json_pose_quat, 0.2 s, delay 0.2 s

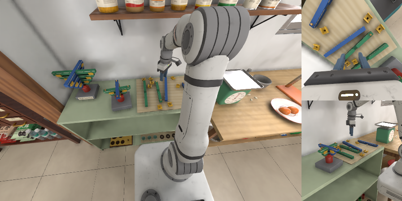R 555 -8 157, 0 0 -100, -76 65 0, 42. Base. Camera -1 142 610, 62 -7 -78, -11 -99 0
{"arm": {"position": [0.555, -0.008, 0.157], "rotation": [0.003, -0.421, 0.907, 0.001], "gripper": 0.042}, "base": [0.000, 0.000, 0.000]}

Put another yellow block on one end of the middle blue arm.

{"arm": {"position": [0.582, -0.099, 0.118], "rotation": [0.002, -0.498, 0.867, -0.002]}}
